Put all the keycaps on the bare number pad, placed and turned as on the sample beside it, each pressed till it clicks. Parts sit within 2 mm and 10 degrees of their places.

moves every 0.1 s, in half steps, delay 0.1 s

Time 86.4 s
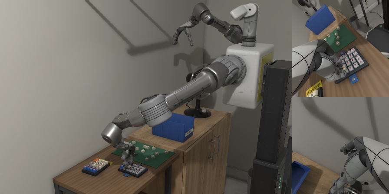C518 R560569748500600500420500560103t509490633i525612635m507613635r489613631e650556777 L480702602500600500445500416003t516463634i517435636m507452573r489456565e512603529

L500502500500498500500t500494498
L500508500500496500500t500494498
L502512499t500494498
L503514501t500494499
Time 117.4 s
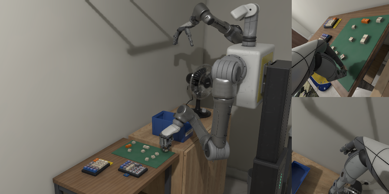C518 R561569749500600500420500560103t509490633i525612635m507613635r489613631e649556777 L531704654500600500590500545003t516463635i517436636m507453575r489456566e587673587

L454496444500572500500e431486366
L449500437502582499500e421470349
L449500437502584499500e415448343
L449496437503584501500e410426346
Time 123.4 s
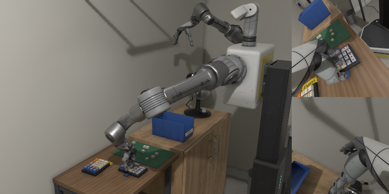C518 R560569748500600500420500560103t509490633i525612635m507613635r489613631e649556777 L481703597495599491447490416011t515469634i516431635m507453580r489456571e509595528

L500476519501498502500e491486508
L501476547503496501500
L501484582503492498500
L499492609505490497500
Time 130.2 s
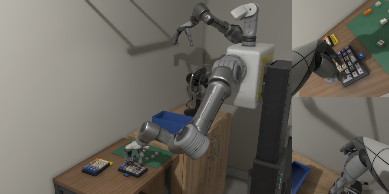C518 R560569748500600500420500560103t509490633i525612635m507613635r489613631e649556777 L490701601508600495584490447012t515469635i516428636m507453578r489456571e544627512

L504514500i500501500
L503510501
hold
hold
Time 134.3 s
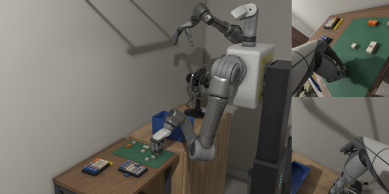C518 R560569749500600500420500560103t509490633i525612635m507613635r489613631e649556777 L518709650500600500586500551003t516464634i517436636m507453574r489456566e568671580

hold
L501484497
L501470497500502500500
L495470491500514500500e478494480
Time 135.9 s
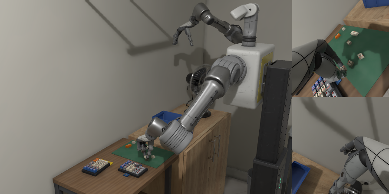C518 R560568748500600500420500560103t509490633i525612635m507613635r489613631e649556777 L502701625499600499552499414003t516464634i517436636m507452573r489455564e531627522

L470490455501578497500
L473492465502554496500e433392525
L482494478502528496500
L494496487501520497500
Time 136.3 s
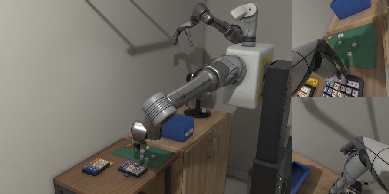C518 R560569748500600500420500560103t509490633i525612635m507613635r489613631e649556777 L496700618500600500506500400003t516464634i517436636m507452573r489455564e515600523

L495496489500518500500e468460529
L494498490500518500500e470462531
L495498491499518498500e465456538
L495498491497518499500
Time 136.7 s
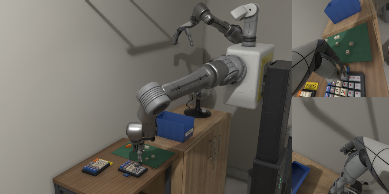C518 R560569748500600500420500560103t509490633i525612635m507613635r489613631e649556777 L495700615500600501492501400003t516464634i517436636m507452573r489455564e509591528

L494500490497518499500e459446556
L493500488498520501500e466458552
L493498485498528501500e491496515
L494500483497538499500e512538485
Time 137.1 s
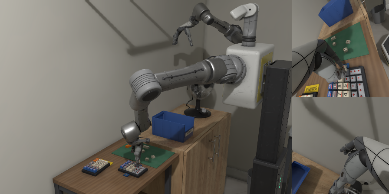C518 R560569748500600500420500560103t509490633i525612635m507613635r489613631e649556777 L492700612499600500477500403003t516464634i517436636m507452573r489455564e502581537

L492500479499542498500
L489502479501538497500
L491506485501532497500
L495506491499522498500
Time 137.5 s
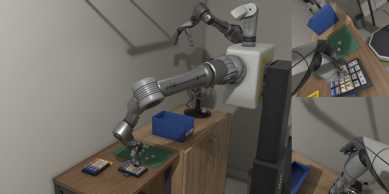C518 R560568748500600500420500560103t509490633i525612635m507613635r489613631e650556777 L490701608500600501451501413003t516464634i517436636m507452573r489455564e504587534

L498502497
hold
L503498498
hold
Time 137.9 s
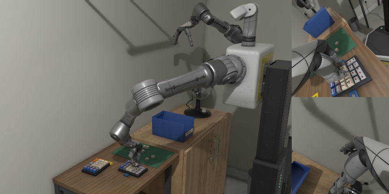C518 R560569748500600500420500560103t509490633i525612635m507613635r489613631e650556777 L489702608500600501445501416003t516464634i517436636m507452573r489455564e504590535

hold
L501502502500498500500
L499506503498494501500
L499506503
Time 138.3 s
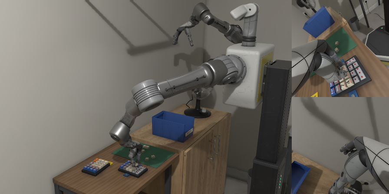C518 R560569748500600500420500560103t509490633i525612635m507613635r489613631e650556777 L489702608500600500446500416003t516464634i517436636m507452573r489455564e504590535

L501504502
L502504499
Lt501496499i501504499
Lt500499500i500501500
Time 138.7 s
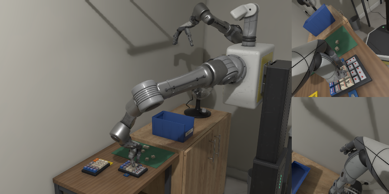C518 R560569748500600500420500560103t509490633i525612635m507613635r489613631e650556777 L489703608500600500447500415003t516464634i517436635m507452573r489455564e504591536

L503502498t500501500i500499500
L503502498500500500500
Li500498500
Lt500501500
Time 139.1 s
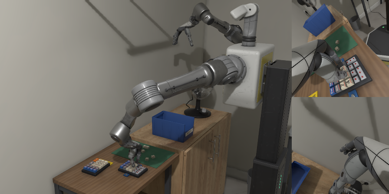C518 R560569748500600500420500560103t509490633i525612635m507613635r489613631e650556777 L489703608500600500447500415005t516466634i517436635m507452573r489455564e504591536

Lt499503500i499495500
Lt499504500i499494500
L503500498t500504500i499493501
L503492498t499505500i499494501
L501484497i499495501
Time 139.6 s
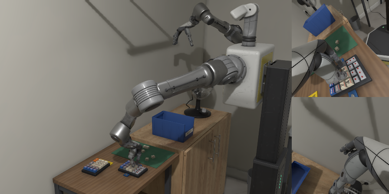C518 R560569748500600500420500560103t509490633i525612635m507613635r489613631e650556777 L489703608500600500447500415009t516468634i517432635m507452573r489455564e504591535

L494484487491500505500t500499500i499499500m500500502r500501502
L489492479481500512500i500501500m500501504r500501504
L491498485485500509500m500500506r500501505
L496504493i500502499r500500504
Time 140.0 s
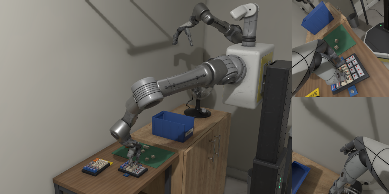C518 R560569748500600500420500560103t509490633i525612635m507613635r489613631e650556777 L487701605496600493448492415013t515470634i516428636m507453575r489456566e503587535

L500510496m500500502r500500503
L501514497i500501500m500500502e496510509
Le495506510
L503506498
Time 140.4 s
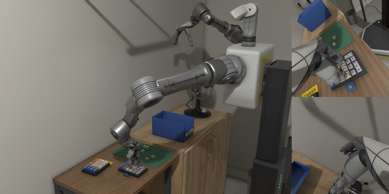C518 R560569748500600500420500560103t509490633i525612635m507613635r489613631e650556777 L486703604495599491448489415010t515469634i516431635m507453579r489456571e503587536

hold
hold
L502496496i500497501
L503484498
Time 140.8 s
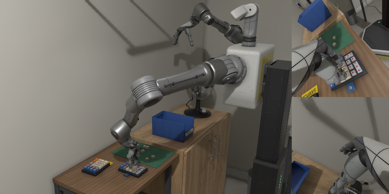C518 R560569748500600500420500560103t509490633i525612635m507613635r489613631e649556777 L486703604495599491448490415010t515469634i517432635m507453580r489456571e503587537

L512476516502498499500
L525476536503494498500i500500499
L545486562506488499500
L559496584508486498500i500501500e483510534
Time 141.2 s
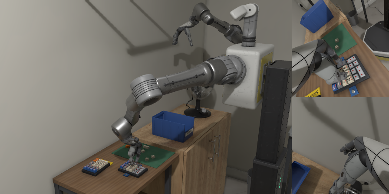C518 R560569748500600500420500560103t509490633i525612635m507613635r489613631e649556777 L489699608496600492450491414011t515469634i517429636m507453580r489456571e503585536

L562510589510484496500e481522542
L559522584511486495500e484534543
L545528562510490496500e493544530
L529530536506494499500
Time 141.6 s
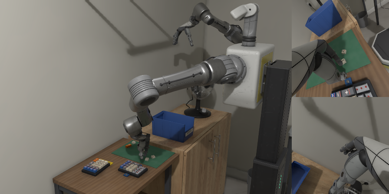C518 R560569748500600500420500560103t509490633i525612635m507613635r489613631e649556777 L501701626499600497459497409011t515469634i517430636m507453580r489456571e499589544

L517520516
L507506503503498501500
hold
hold
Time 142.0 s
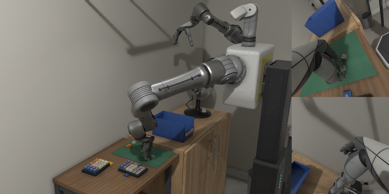C518 R560569748500600500420500560103t509490633i525612635m507613635r489613631e650556777 L504705631500600500462500408011t515469634i517430636m507453580r489456571e500595546

hold
hold
L504500500
hold
hold
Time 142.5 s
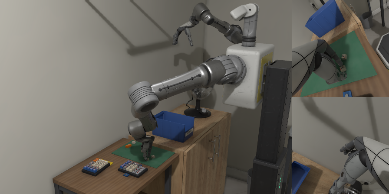C518 R560569748500600500420500560103t509490633i525612635m507613635r489613631e650556777 L504706631500600500462500407011t515469634i517430636m507453580r489456571e500595545

hold
L501506509500498500500
L501514516
L501514513500498500500
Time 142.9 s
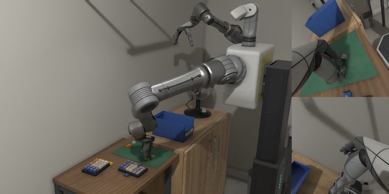C518 R560569748500600500420500560103t509490633i525612635m507613635r489613631e650556777 L505707633500600500463500407011t515469634i517430636m507453580r489456571e500596546

L500510507t500499500i500503500
L502506503t501496500i500506500
Li500506500
L502500499t501496500i501507499
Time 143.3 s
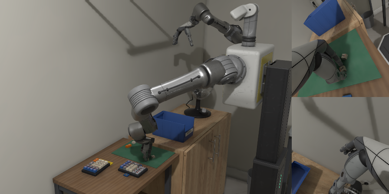C518 R560569748500600500420500560103t509490633i525612635m507613635r489613631e650556777 L504709634500600500463500407007t516467634i517434636m507453580r489456571e500599548

Lt501496500
Lt500498499
Lt500496498i500506498m500500497r500500498
L502496499t501495498i501507498r500500497
L502484499m500500496r500500497
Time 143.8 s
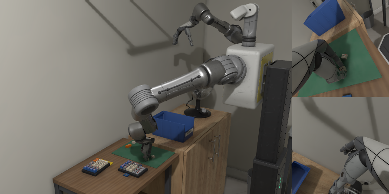C518 R560569748500600500420500560103t509490633i525612635m507613635r489613631e650556777 L504709634500600500463500407004t516465634i517437636m507453579r489456570e500599548

L502472499500498500500m500500497r500500497
L500466493500486500500
L499468487500470500500m500500497r500499497
L497480476500450500500
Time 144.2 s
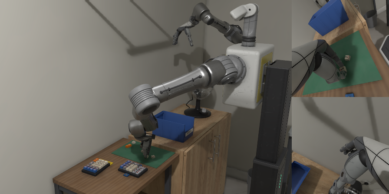C518 R560569748500600500420500560103t509490633i525612635m507613635r489613631e650556777 L504704633500600500470500404004t516466634i517437635m507453575r489456566e501597544

L493488469500434500500
L488492465501424502500
L485494465502420503500
L484494463501418502500
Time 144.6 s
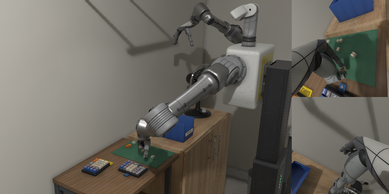C518 R560568748500600500420500560103t509490633i525612635m507613635r489613631e650556777 L501701627501600499519499402004t516466634i517437635m507453573r489455565e517611526

L486494462501418502500e592580469
L486496462499416503500e585580485
L487498463499418503500e579582503
L487500463499418503500e573580519
